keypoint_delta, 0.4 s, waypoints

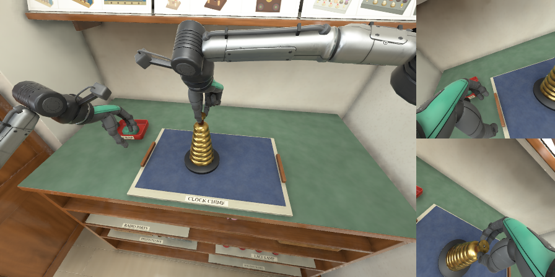R -18 269 392, 0 100 -1, 25 1 97, 20, tips 15 30 124, 24 65 125, 6 65 125, -10 41 57, -21 40 52. L -244 337 379, 29 96 0, 5 -1 -100, 59, tips 15 -10 124, 24 -84 126, 6 -84 125, -10 -40 66, -21 -39 59. Base. Camera 483, 1 68 74, 100 -1 0

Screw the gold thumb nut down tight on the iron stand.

R499499501495501497508501502t500498500i500503500m500503500r500499502l500499501 L500500500501500495501501504t500501500i500500500r500500500l500500499 B500500500
